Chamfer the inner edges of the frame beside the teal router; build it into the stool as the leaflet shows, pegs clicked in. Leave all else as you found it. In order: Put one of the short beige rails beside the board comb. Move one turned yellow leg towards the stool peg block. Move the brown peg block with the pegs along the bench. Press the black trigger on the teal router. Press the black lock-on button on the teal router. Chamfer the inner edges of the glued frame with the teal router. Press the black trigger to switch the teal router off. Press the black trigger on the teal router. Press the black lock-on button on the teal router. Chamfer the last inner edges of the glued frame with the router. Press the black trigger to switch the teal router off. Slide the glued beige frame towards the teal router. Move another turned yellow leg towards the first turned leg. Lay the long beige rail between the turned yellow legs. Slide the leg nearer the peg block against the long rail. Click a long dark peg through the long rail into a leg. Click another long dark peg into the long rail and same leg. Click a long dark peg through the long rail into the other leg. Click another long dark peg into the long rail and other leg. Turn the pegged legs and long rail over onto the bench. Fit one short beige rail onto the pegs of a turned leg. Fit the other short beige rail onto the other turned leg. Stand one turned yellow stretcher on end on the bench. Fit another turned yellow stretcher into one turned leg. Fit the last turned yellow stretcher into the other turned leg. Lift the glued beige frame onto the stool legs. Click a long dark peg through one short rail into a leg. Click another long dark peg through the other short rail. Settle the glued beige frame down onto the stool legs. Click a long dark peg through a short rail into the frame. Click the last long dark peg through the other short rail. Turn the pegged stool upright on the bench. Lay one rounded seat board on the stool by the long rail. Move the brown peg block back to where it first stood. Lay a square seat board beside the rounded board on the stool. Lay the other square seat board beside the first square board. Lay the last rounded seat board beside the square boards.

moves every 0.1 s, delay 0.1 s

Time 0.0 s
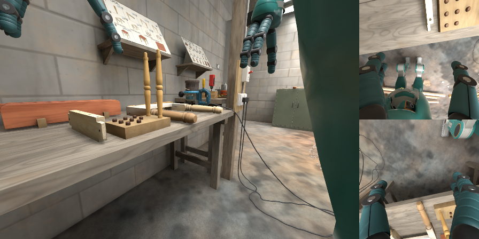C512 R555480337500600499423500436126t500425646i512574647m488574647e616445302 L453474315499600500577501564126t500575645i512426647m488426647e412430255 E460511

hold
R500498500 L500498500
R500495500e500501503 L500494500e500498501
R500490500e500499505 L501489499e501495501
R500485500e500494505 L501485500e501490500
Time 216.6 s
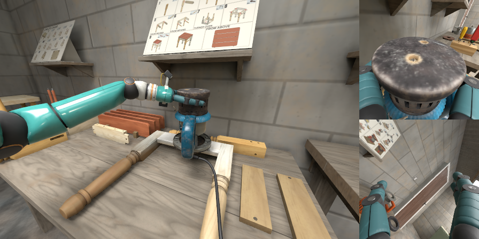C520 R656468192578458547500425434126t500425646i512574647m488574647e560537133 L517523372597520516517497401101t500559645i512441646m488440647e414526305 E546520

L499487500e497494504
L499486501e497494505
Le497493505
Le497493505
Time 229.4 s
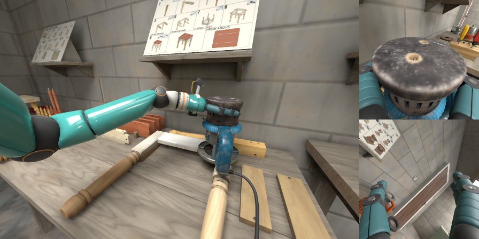C520 R656468192578458547499425434126t500425646i512574647m488574647e560537133 L543530362597521514516495401101t500559645i512441646m488440647e428530309 E546520

Le500498503
Le500498503
Le500498503
Le500497502
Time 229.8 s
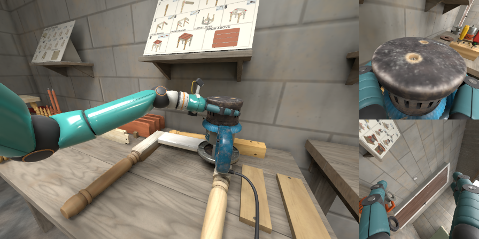C520 R656468192578458547500425434126t500425646i512574647m488574647e560537133 L543529362597521514516495401101t500559645i512441646m488440647e428530309 E546520

Le500497502
Le500498502
L501494499e499498502
L500494497e498498501
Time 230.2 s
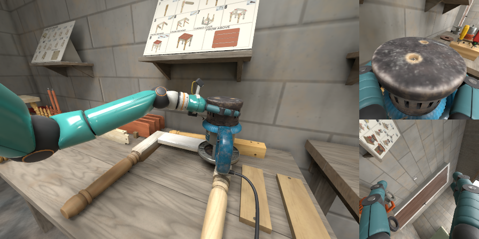C520 R656468192578458547499425434126t500425646i512574647m488574647e560537133 L543530362597521514516495401101t500559645i512441646m488440647e428530309 E546520

L500494496e497498501
L499494495e496498501
L499494494e496498501
L499494494e496498500
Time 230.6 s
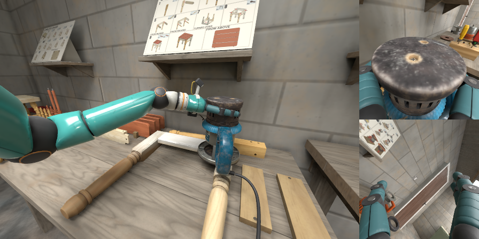C520 R656468192578458547500425434126t500425646i512574647m488574647e560537133 L542529361597521515516496401101t500558645i512441646m488440647e426530308 E546520

L499494493e496498500
L498494492e495498500
L498494492e495498500
L498494493e495498500
